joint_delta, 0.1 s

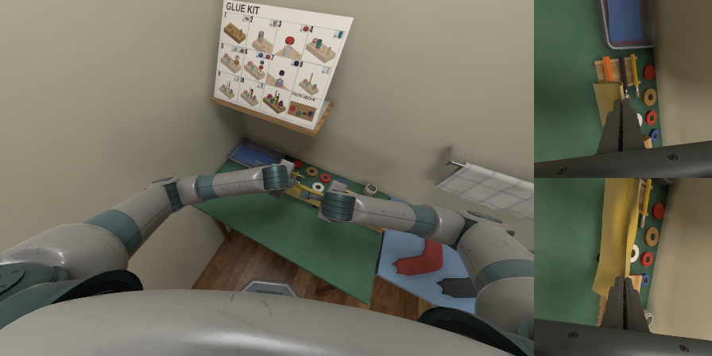R joints 45 39 -81 134 14 -104 13, 505 -190 169, 57 -15 -81, 75 -32 58, 2. L joints 46 18 -75 115 17 -90 149, 574 -33 170, 56 -18 -81, 75 -32 58, 2. Torso joints 855. Base. Head 6 54. Camera 128 7 799, 58 6 -81, 10 -100 0

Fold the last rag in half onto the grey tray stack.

R500500500500499500500501 L500500499500498499500501 B500500500
